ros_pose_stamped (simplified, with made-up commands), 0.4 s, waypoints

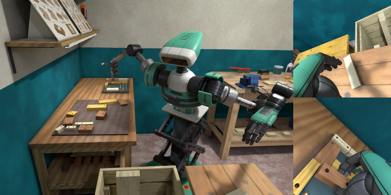R -74 -855 87, 0 1 -100, -64 -77 -1, 22, tips 15 29 124, 24 65 125, 7 65 125, -10 43 56, -22 42 51. L 294 494 200, 2 0 -100, -95 31 -2, 96, tips 15 12 123, 21 -106 124, 4 -106 125, -13 -107 122, -28 -104 102. Base. Camera 1123 579 649, -71 -59 -38, -64 76 3
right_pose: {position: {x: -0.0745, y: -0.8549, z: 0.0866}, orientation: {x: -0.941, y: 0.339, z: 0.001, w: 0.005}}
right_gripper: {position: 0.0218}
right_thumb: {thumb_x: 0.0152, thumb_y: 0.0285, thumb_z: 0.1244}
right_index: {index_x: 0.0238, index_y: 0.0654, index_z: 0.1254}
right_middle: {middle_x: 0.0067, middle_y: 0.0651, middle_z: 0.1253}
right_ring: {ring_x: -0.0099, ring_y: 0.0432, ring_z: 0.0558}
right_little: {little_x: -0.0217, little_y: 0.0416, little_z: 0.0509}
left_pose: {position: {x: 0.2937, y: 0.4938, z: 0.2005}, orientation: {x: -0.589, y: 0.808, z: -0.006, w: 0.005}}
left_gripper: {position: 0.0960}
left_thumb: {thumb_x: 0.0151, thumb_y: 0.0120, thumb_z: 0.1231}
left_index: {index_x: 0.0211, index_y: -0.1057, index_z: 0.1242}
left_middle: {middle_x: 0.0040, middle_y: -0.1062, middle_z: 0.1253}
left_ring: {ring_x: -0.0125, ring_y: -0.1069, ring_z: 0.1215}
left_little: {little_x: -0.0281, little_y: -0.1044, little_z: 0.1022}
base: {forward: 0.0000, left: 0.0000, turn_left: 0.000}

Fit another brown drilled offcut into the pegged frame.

right_pose: {position: {x: -0.0846, y: -0.8578, z: 0.0773}, orientation: {x: -0.928, y: 0.372, z: 0.007, w: 0.003}}
right_gripper: {position: 0.0070}
right_thumb: {thumb_x: 0.0171, thumb_y: 0.0463, thumb_z: 0.1193}
right_index: {index_x: 0.0226, index_y: 0.0575, index_z: 0.1233}
right_middle: {middle_x: 0.0060, middle_y: 0.0571, middle_z: 0.1223}
right_ring: {ring_x: -0.0102, ring_y: 0.0426, ring_z: 0.0558}
right_little: {little_x: -0.0211, little_y: 0.0412, little_z: 0.0513}
left_pose: {position: {x: 0.2940, y: 0.4939, z: 0.2001}, orientation: {x: -0.589, y: 0.808, z: -0.006, w: 0.005}}
base: {forward: 0.0001, left: 0.0002, turn_left: 0.000}
